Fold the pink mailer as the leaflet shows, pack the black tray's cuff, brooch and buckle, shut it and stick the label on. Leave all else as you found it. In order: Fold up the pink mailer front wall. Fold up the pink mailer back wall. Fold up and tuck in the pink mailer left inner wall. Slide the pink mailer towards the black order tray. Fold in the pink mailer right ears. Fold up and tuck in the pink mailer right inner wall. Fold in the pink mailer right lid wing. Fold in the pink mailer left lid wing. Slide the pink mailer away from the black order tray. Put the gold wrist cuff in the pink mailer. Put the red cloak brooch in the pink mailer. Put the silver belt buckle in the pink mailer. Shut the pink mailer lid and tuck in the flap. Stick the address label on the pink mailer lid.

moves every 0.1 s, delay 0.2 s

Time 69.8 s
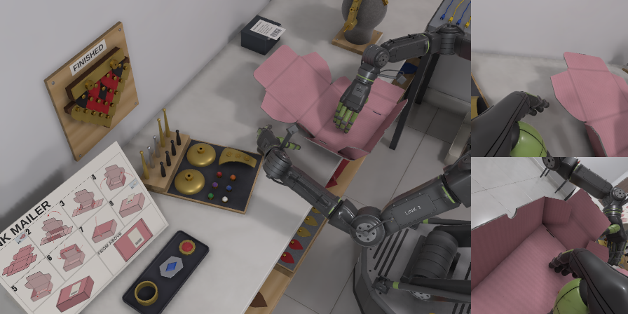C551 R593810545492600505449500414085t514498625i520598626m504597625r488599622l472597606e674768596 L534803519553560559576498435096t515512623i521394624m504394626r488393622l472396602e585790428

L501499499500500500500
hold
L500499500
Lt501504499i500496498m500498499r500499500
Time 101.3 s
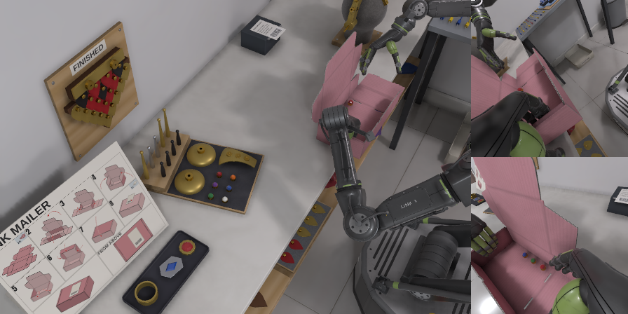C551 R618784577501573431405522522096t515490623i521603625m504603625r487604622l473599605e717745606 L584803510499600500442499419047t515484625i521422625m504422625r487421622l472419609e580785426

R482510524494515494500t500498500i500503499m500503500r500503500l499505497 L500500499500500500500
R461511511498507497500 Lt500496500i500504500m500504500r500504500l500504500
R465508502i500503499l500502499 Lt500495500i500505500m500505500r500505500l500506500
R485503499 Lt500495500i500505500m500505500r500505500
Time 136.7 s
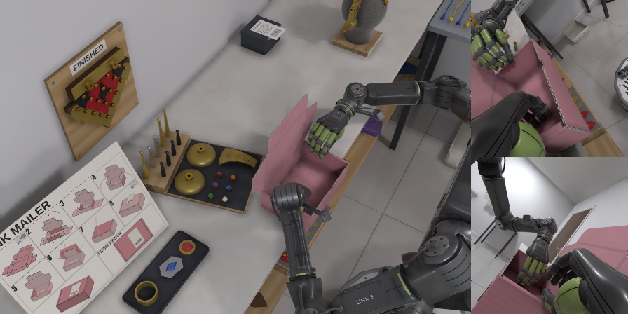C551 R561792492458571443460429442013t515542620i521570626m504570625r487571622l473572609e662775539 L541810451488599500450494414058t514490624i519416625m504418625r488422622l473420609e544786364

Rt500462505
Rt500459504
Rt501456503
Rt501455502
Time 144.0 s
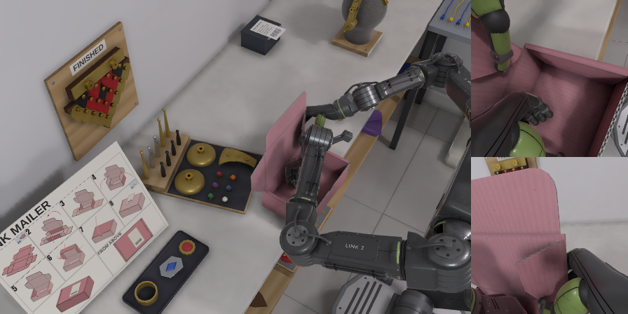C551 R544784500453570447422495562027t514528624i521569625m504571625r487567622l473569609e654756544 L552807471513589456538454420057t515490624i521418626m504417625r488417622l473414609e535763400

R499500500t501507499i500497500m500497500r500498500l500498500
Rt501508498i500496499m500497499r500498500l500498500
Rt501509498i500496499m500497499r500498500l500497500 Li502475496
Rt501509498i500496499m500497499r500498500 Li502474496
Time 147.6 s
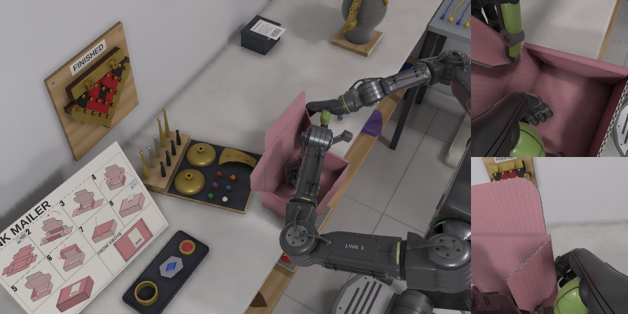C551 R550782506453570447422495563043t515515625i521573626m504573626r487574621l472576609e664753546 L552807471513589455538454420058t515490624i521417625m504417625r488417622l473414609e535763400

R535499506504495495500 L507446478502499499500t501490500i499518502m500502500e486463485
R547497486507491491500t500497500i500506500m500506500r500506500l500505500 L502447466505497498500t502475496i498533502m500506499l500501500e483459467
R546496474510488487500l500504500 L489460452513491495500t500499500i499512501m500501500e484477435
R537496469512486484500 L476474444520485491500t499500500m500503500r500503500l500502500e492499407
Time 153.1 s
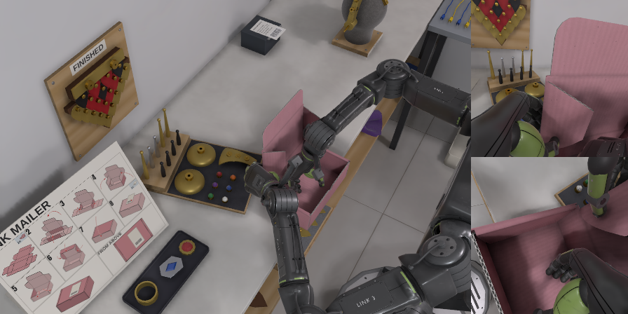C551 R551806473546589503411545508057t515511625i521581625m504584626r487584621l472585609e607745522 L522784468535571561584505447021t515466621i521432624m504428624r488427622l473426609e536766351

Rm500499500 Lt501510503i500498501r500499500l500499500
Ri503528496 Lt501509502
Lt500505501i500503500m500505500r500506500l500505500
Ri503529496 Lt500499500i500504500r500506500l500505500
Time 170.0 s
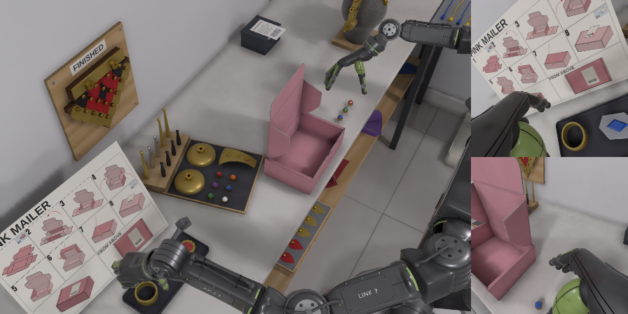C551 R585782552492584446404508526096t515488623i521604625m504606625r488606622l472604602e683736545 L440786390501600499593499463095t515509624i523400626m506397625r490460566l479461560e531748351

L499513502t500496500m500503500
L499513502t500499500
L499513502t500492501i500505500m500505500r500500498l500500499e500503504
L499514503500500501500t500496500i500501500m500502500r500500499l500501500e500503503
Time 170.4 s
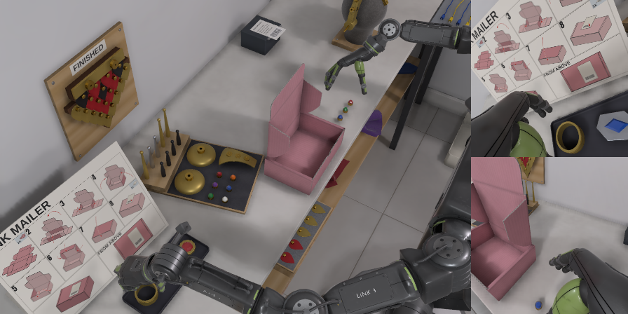C551 R585782552492584446404508526096t515488623i521604625m504606625r488606622l472604602e683736545 L440793391501600499593499463076t515499624i523408626m506408625r490460566l479461560e531751353

L499514502t500488500i500504500m500505500r500499498l500500498
L500518501t500503499i500498500m500498500r500500501l500500501
L500522501
L500520500
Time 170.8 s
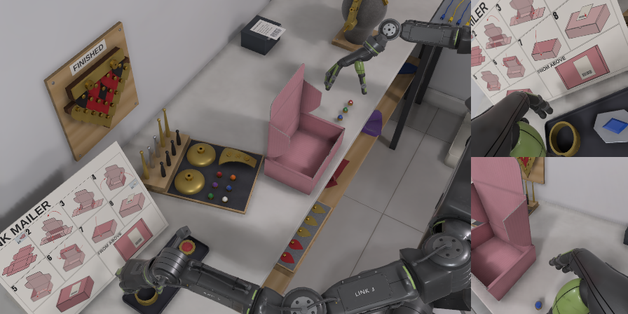C551 R585783552492584446404508526096t515488623i521604625m504606625r488606622l472604602e683736545 L439800392500600499593500463067t515493625i523411626m506411625r490460565l478461559e531753354

L501514500
L501507499
hold
hold
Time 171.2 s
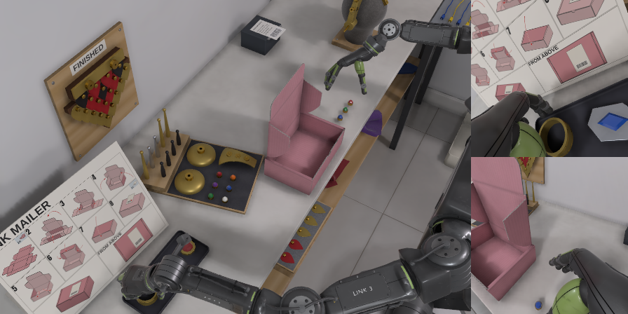C551 R585783552492584446404508526096t515488623i521604625m504606625r488606622l472604602e683736545 L439808392500600500593500463072t515497624i523410626m506409625r490460566l478461560e531756356

Li500499500
Lt500494500i500504500m500505500
hold
Lt500494500m500505500
Lt500494500i500498500m500505500
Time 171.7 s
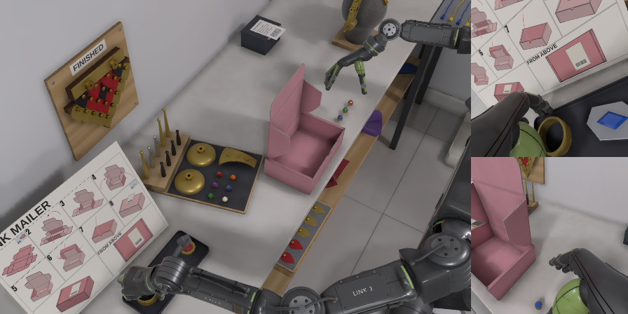C551 R585782552492584446404508526096t515488623i521604625m504606625r488606622l472604602e683736545 L438809392500600500593500463066t515493624i524411626m506413625r490460566l478461560e531756356

Lt500495500m500505500
Lt500495500m500505500
L501499500t500496500m500505500
Lt500499500i500500499m500501500
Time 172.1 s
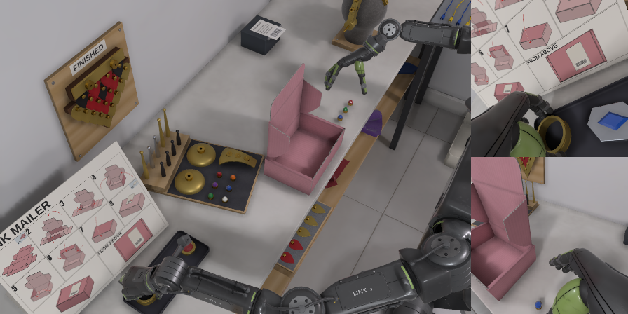C551 R585782552492584446404508526096t515488623i521604625m504606625r488606622l472604602e683736545 L438809392500600500593500463059t515488624i524410626m506418625r490460566l478461560e531756356

Lt500494500i500503500m500502500r500500499l501500499
Lt500488499i500506500m500505499r500500497l501500497
L501498499t500485499i500506501m500507499
L501495499m500508498r500500497
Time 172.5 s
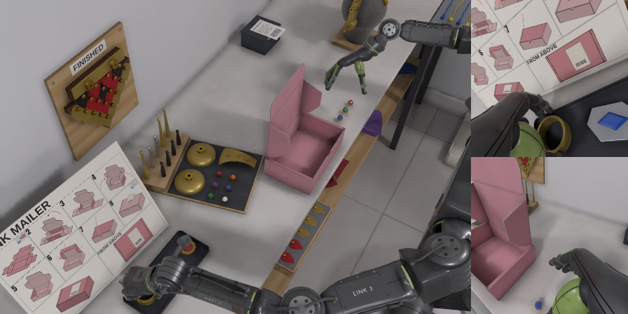C551 R585782552492584446404508526096t515488623i521604625m504606625r488606622l472604602e683736545 L438809392500600500593500463057t515487624i524411625m506418625r490460566l479461559e531756356

L501490499t500487498i500505500m500512498r500500497l501500497
L501483500i500504499
L501476500i500504499m500513497r500500497
L501469500t499487498r500500497l500500498
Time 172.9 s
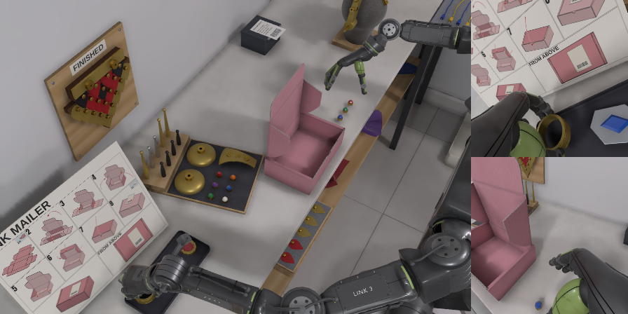C551 R585783552492584446404508526096t515488623i521604625m504606625r488606622l472604602e683736545 L438806392500600499593500463052t516484624i524417626m506417626r490460562l479461556e531756355

L501466500
L501476500i500501500m500512498r500499497l500500498
hold
hold
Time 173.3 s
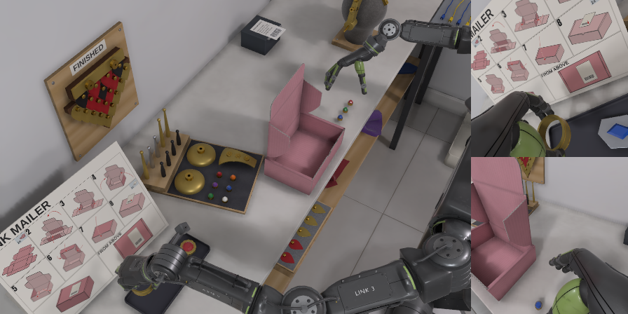C551 R585782552492584446404508526096t515488623i521604625m504606625r488606622l472604602e683736545 L438794392499600500593500463051t516485624i524418625m506418625r490460559l479461553e531751354

Lt500486498r499499499l500499499
L504498501
L519496509501501500500
L535494518500502500500r500498499l500499499e511502470
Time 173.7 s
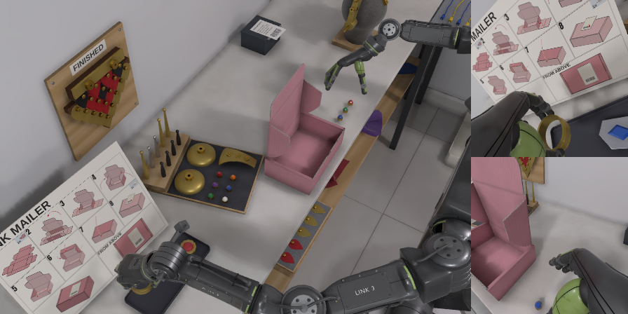C551 R585783552492584446404508526096t515488623i521604625m504606625r488606622l472604602e683736545 L438793392500600499593500463051t516485624i524418625m507418625r490459557l479460552e531750354

L546493524500502500500e512500469
L551493527500502500500e511499474
L554494529500502500500
L555493530500502500500
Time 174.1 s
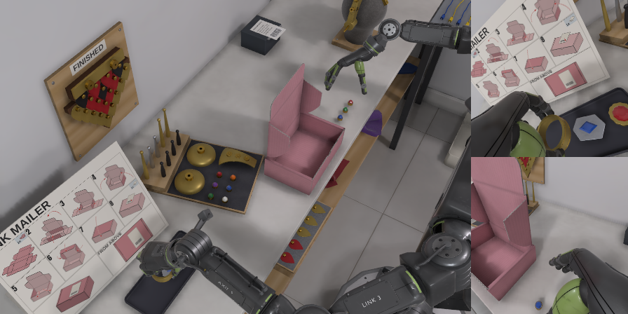C551 R585782552492584446404508526096t515488623i521604625m504606625r488606622l472604602e683736545 L454791401499600500592501461051t516485624i524418625m507418625r490457556l478459551e534751344

L555493530500503499500
L555492530500503499500
L555492530500502499500
L555493530500502499500
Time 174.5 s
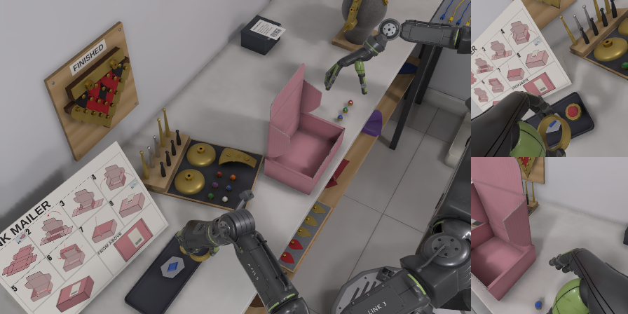C551 R585782552492584446404508526096t515488623i521604625m504606625r488606622l472604602e683736545 L478788414499600500590501457051t516485624i524418625m507418625r490457556l478459551e538751337

L556493530500503499500e494500512
L555493530500503500500e492500516
L555493530500503500500
L555493530500503499500
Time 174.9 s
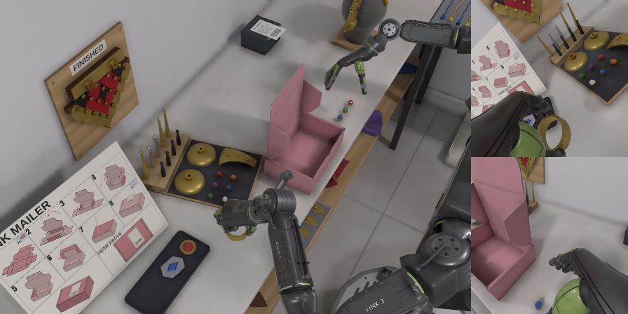C551 R585782552492584446404508526096t515488623i521604625m504606625r488606622l472604602e683736545 L502786427499600500589501454051t516485624i524418625m507418625r490457556l478459551e537751340

L555492530
L555493530500502499500
R501499499 L554494530500503500500e490501549
L553493531500503500500e492492555
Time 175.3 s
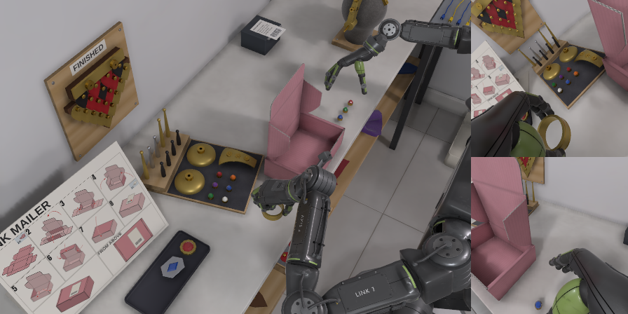C551 R585783552492584446404508526096t515488623i521604625m504606625r488606622l472604602e683736545 L526783440499600500587501451051t516485624i524418625m507418625r490457556l478459551e532753353

L548493536e494479559
L542495543500502499500e498463560
L534497549e504459560
L529498553e512473561
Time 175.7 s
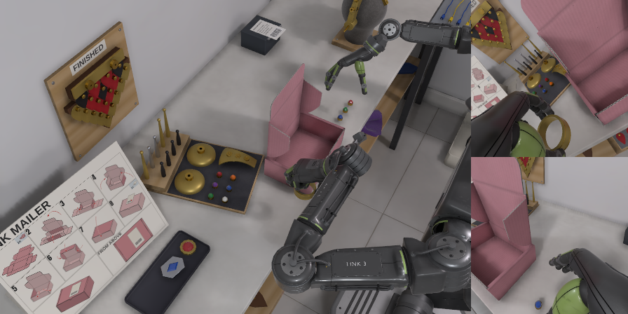C551 R585783552492584446404508526096t515488623i521604625m504606625r488606622l472604602e683735545 L550780458499600500585500448051t516485624i524418625m507418625r490457556l478459551e528745383

L528499555e518480560
L528499555501500500500e523484557
L527499554e528493555
L527499553e531496550
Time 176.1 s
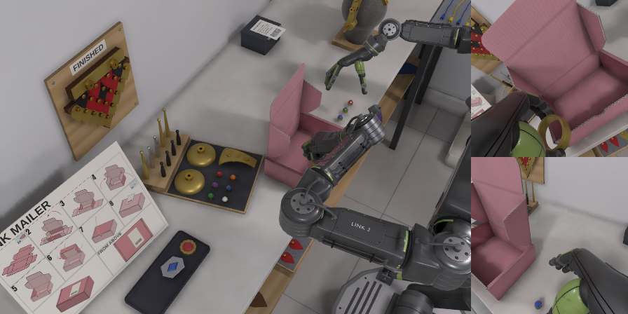C551 R585783553492584446404508526096t515488623i521604625m504606625r488606622l472604602e683735545 L560780479500600499585500448051t516485624i524418625m507418625r490457556l478459551e532736403

L519502552e532494544
L506507549e528499534
L491517542
L480531534
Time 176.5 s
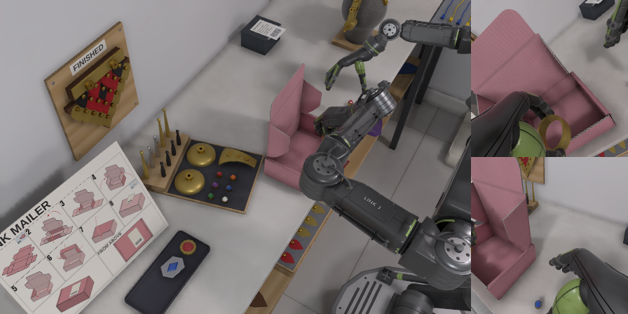C551 R585782553492584446404508526096t515488623i521604625m504606625r488606622l472604602e683736545 L570781503499600499585500448051t516485624i524418625m507418625r490457556l478459551e545733425

L478542525e511533511
L484553516e510542508
L491548508501500500500e509541504
L496531501e506531501
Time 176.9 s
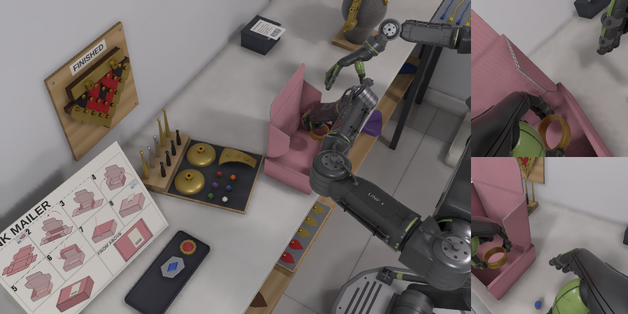C551 R585783552492584446404508526096t515488623i521604625m504606625r488606622l472604602e683736545 L563796517500600499585500448051t516485624i524418625m507418625r490457556l478459551e552740433

L499515498e503516500
Le501507499
hold
hold
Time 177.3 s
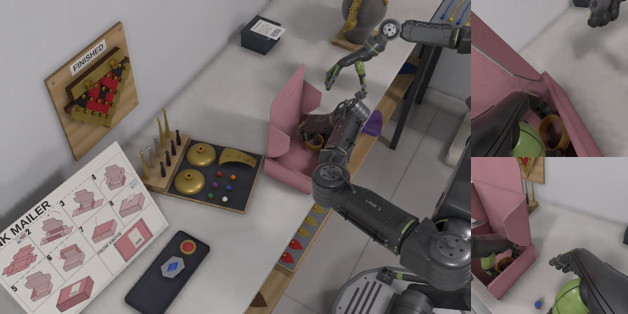C551 R585783552492584446404508526096t515488623i521604625m504606625r488606622l472604602e683736545 L561808519500600500585500448051t516485624i524418625m507418625r490457556l478459551e555753433

hold
hold
L500499498
hold
L499499498
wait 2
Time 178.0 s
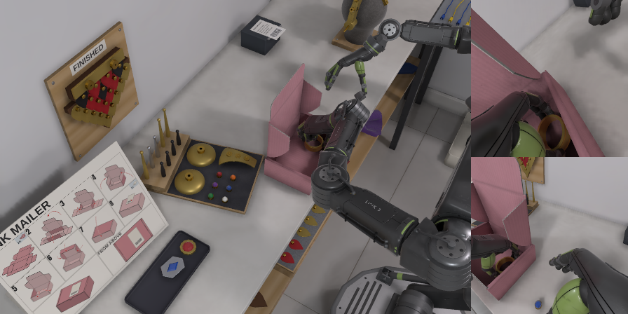C551 R585783552492584446404508526096t515488623i521604625m504606625r488606622l472604602e683736545 L561808519500600500585500448051t516485624i524418625m507418625r490457556l478459551e555754433

hold
Lt500493499i500501500m500506499
Lt500499500i500501500m500501500
Lt500502500i500498500m500498500
Lt500504500i500495500m500496500
Lt500509500i500491500m500492500r500501502l500501501
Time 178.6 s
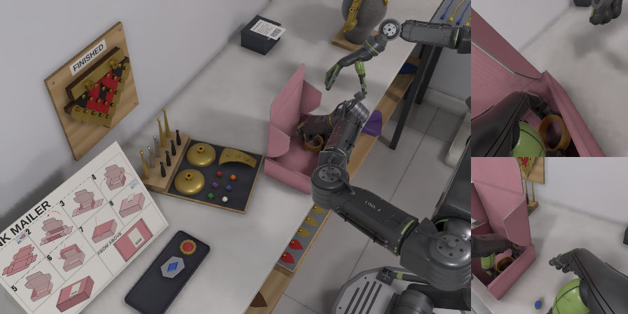C551 R585783552492584446404508526096t515488623i521604625m504606625r488606622l472604602e683736545 L561808519500600500585500448053t516486624i524418625m507417626r490457556l478459551e554754433

Lt500509500i500495500r500503503l501503503
Lt500506500m500497500r500502506l501502505
hold
L502484496r500500503
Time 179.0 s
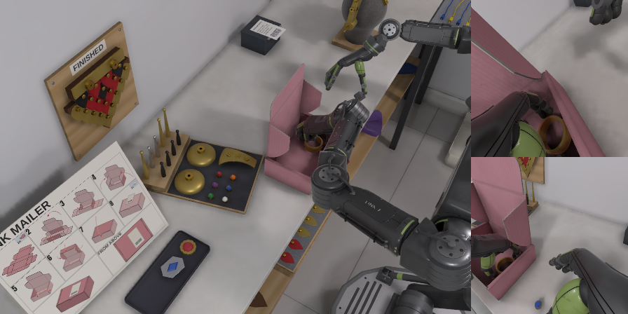C551 R585783552492584446404508526096t515488623i521604625m504606625r488606622l472604602e683736545 L561808519500600500585500448069t515494624i524411625m507410626r490459558l478461553e554754433

L504458493m500501500r500500502l500500502
L510444487r500500502e493472499
L518445479r500500502l500500502e491466495
Re499500500 L520457469t500498500i500502500r500500503l501500503e488464490
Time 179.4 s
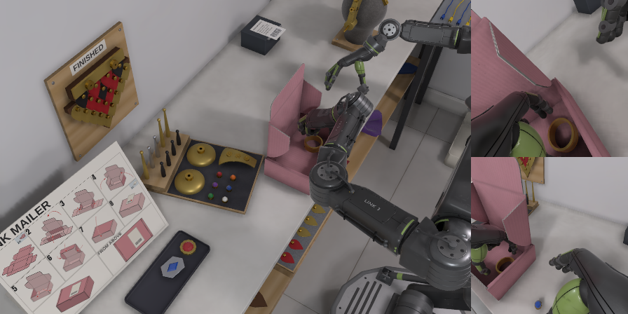C551 R585783553492584446404508526096t515488623i521604625m504606625r488606622l472604602e683736545 L562797517499600501585501448069t515495624i524411625m507411626r490460563l478461557e553750432

L516471459t500493500i500504500m500503499r500500501l501499501e485465484
L504484450t500497500i500502500m500501499r500500502l500500501e478476473
L488492444t500492500i500504500m500505499r500500499l500499499e471490461
L476498441t499498500i500502500m500501500r500500501l500500501e468499451
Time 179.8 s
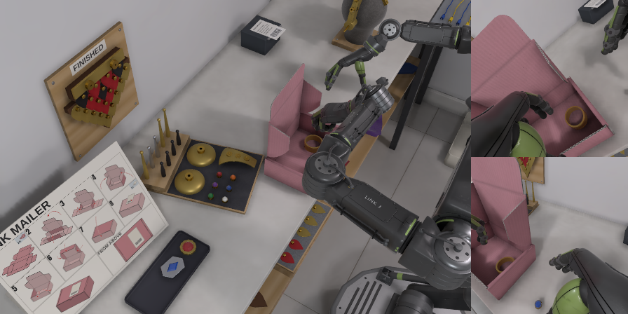C551 R585783552492584446404508526096t515488623i521604625m504606625r488606622l472604602e683735545 L569781503499600501585501448064t516492624i524414625m507412625r490460565l479461559e547735427

L472500440t500493500i500505500m500504500r500500499l500500499e471502447
L472500439t500502500i500501500m500501501r500500501l500500501e475500442
L472500439t500503500
L470501442i500498500
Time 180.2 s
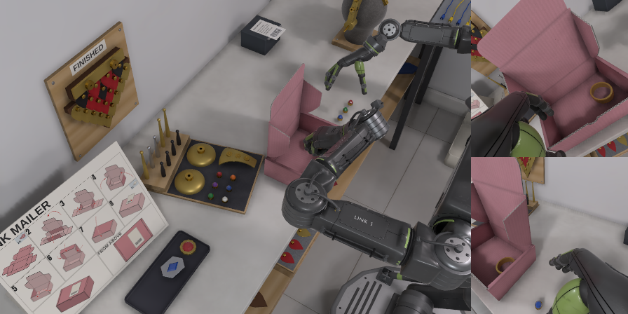C551 R585782552492584446404508526096t515488623i521604625m504606625r488606622l472604602e683735545 L559780477499600501585501448055t515487624i524417625m507416625r490460565l478461559e534733407

L466500447
L458502455499502500500
L449503465499503500500
L443503473500503500500
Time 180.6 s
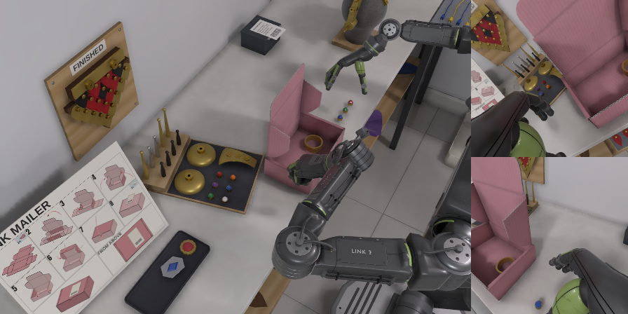C551 R585783552492584446404508526096t515488623i521604625m504606625r488606622l472604602e683735545 L545780454500600500585500448059t515490624i524416625m507416625r490460566l478461560e527734377

L440504476500504500500
L440504477500504500500
L439503477500504501500
L440503477500504501500
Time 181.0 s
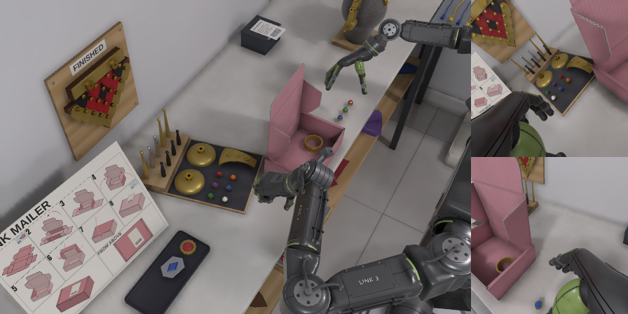C551 R585783552492584446404508527096t515488623i521604625m504606625r488606622l472604602e683735545 L520782442500600500582500443059t515490624i524416625m507416626r490460566l478461560e530738353

L440503477500504500500
L440504477500504500500e502500494
L440504478500504501500e500498499
L440503478501504501500
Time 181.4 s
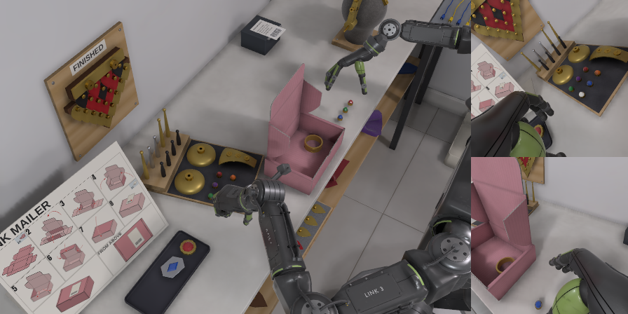C551 R585783552492584446404508526096t515488623i521604625m504606625r488606622l472604602e683735545 L494784433501600500579499438059t515490624i524416625m507416626r490460566l478461560e533740344

L441503478501504501500
L455502483500503501500
L479501492
hold
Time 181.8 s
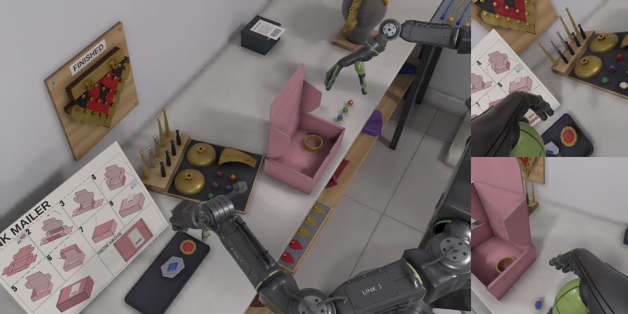C551 R585783552492584446404508526096t515488623i521604625m504606625r488606622l472604602e683735545 L467786423500600500575500434059t515490624i524416625m507416626r490460566l478461560e533740346

hold
hold
hold
hold
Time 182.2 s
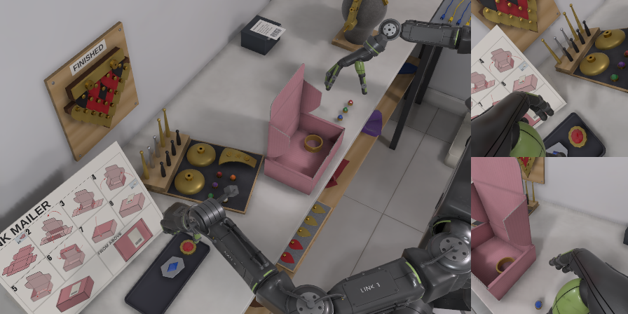C551 R585783552492584446404508526096t515488623i521604625m504606625r488606622l472604602e683735545 L465786423500600500575500433059t515490624i524416625m507416626r490460566l478461560e532741348

L501499501
hold
hold
L501499499
hold
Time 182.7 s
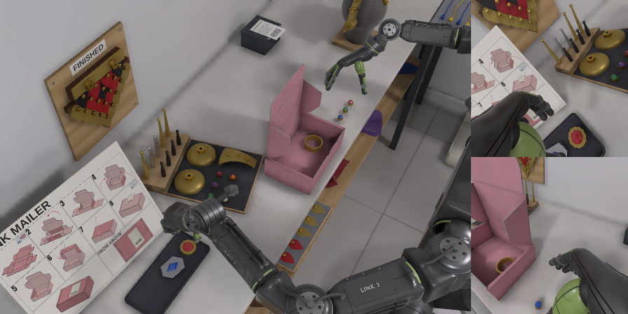C551 R585783552492584446404508526096t515488623i521604625m504606625r488606622l472604602e683735545 L465786423500600500575500433059t515490624i524416625m507416626r490460566l478461560e532741348

L501507501
L501520504
L500530506
L500533507
L501532506
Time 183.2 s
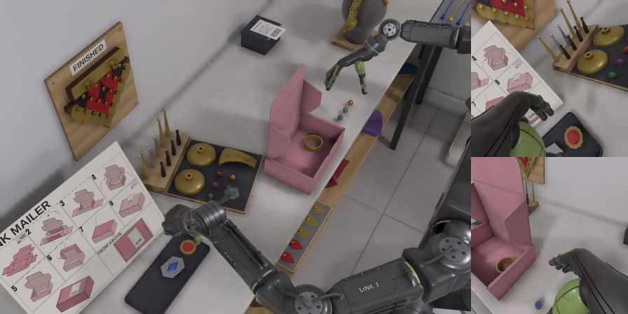C551 R585783552492584446404508526096t515488623i521604625m504606625r488606622l472604602e683735545 L465792424500600500574500433059t515490624i524416625m507416626r490460566l478461560e532743349

L501532504
L500529501
L500522500e500506504
L501513499
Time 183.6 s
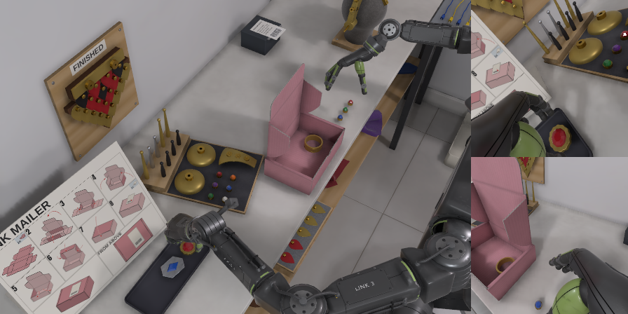C551 R585783552492584446404508526096t515488623i521604625m504606625r488606622l472604602e683735545 L465807427500600500575500433059t515490624i524416625m507416626r490460566l478461560e531748352

hold
hold
hold
hold
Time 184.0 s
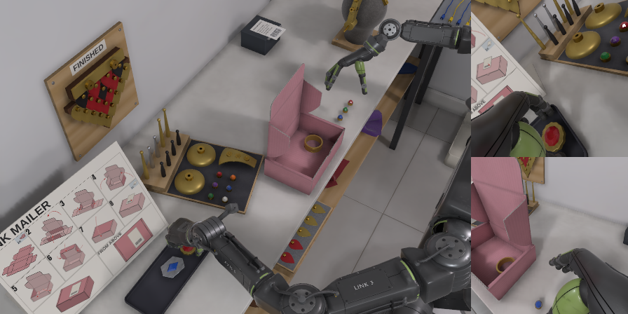C551 R585783552492584446404508526096t515488623i521604625m504606625r488606622l472604602e683735545 L465811427499600500575501433059t515490624i524416625m507416625r490460566l478461560e531750353

Lt500494500i500505500m500505500
hold
Li500505500
Li500505500m500505500
Lt500495500i500505500m500505500
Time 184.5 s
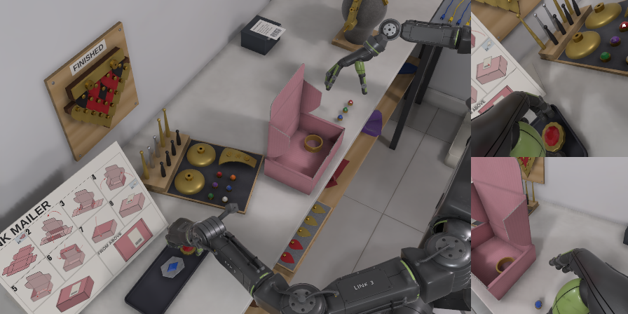C551 R585783552492584446404508526096t515488623i521604625m504606625r488606622l472604602e683735545 L465811427499600500575501433054t515489624i524420625m507420625r490460566l478461560e531750353

Lt501500500i500505500m500505500
Lt500501500i500505500m500505500
Lt500501500i500505500m500505500
Li500505500m500505500
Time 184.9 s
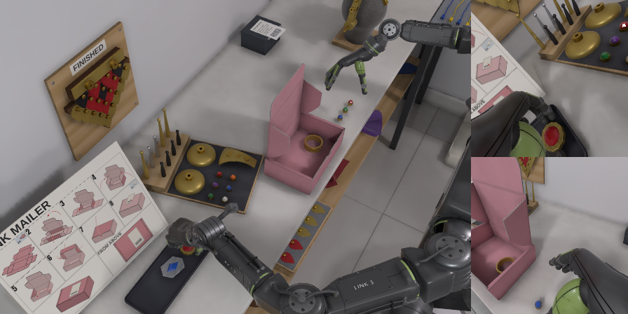C551 R585783552492584446404508526096t515488623i521604625m504606625r488606622l472604602e683735545 L465811427500600500575500433047t515487624i524425625m507425625r490460566l478461560e531750353

Li500505500m500505500
Li500505500m500505500
Li500505500m500505500
Li500505500m499500500
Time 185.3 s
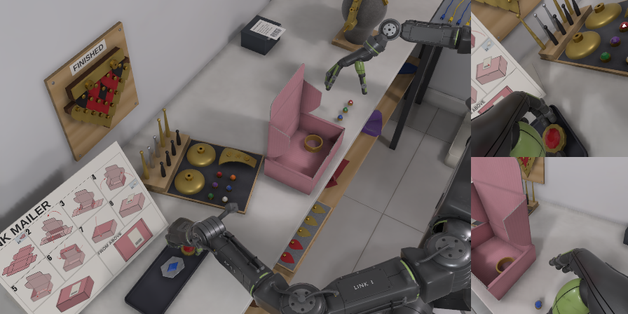C551 R585783552492584446404508526096t515488623i521604625m504606625r488606622l472604602e683735545 L465811427499600500574501433042t515488624i524431625m506431625r490460566l478461560e531750353

Li500505500m500499500
Li500505500
Lt500497500i500501500m500501500
Lt501492500i499502499m500503499r500500499l501500499
Lt501487499i499504498m500505498r500500497l501500497
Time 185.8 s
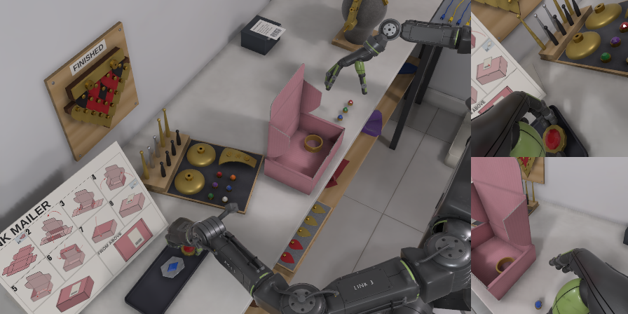C551 R585783552492584446404508526096t515488623i521604625m504606625r488606622l472604602e683735545 L464811427499600501575501433041t515489624i524435626m506431625r490460566l478461560e531750353

L501502498t501488499
L501501499i499505499m500505499r500500497
L500500499r500500497l501500498
Ll501500498
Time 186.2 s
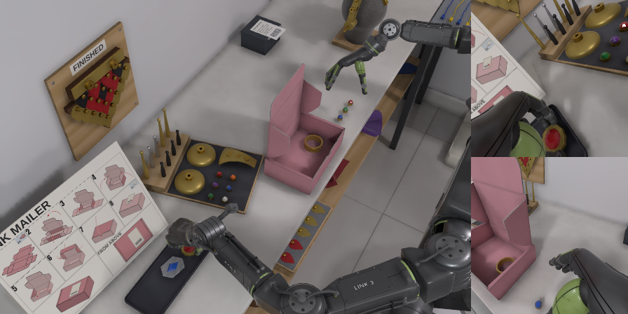C551 R585783552492584446404508526096t515488623i521604625m504606625r488606622l472604602e683735545 L465811427500600500575500433038t515487624i524435625m506432625r490460563l479461557e531750353

L501499498
L501496498r500500497l500500498
L501493499t501490499m500504499l500500498
L501489499t500492499i500504499m500503499
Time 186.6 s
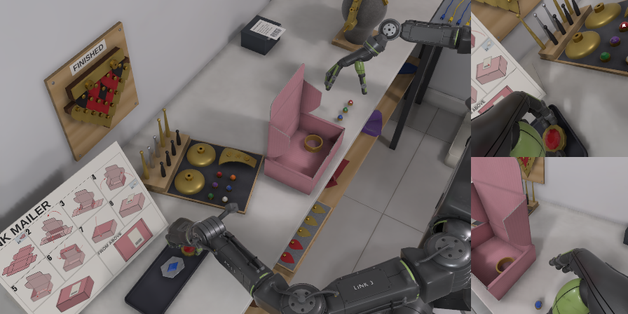C551 R585783552492584446404508526096t515488623i521604625m504606625r488606622l472604602e683735545 L465811427500600500574500433038t515487624i524436625m506432625r490460561l479461555e531750353

L501485499r500499499l500499499
L500480499
L500474500r499498500
L501470500
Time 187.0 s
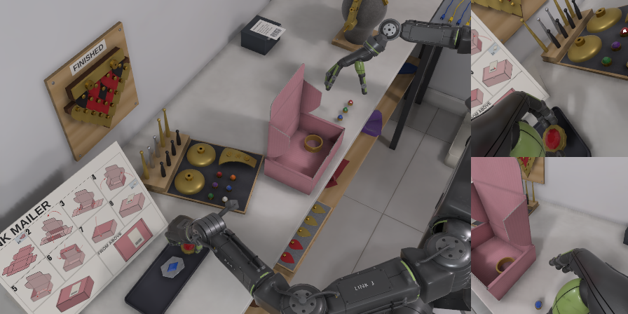C551 R585783552492584446404508526096t515488623i521604625m504606625r488606622l472604602e683735545 L465806427500600500575500433038t515487624i524436625m507432626r491460558l479460553e531749352

L501475500
L501487499
hold
hold
